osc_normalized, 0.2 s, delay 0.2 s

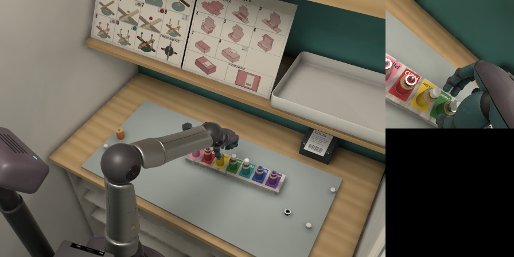R 531 -170 132, 0 0 -100, 99 -16 0, 36, tips 15 21 124, 23 73 126, 6 73 125, -10 40 66, -22 39 59. Base. Camera -416 -421 1277, 65 24 -72, 31 -95 -4

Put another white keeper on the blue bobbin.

[-0.119, -0.268, -0.035, -0.001, 0.001, -0.044, 0.16, 0.000, 0.000, 0.000, 0.000, 0.000, 0.000, 0.000, 0.000, 0.000, 0.000, 0.000, 0.000, 0.000, 0.000, 0.000, 0.000, 0.000, 0.000]
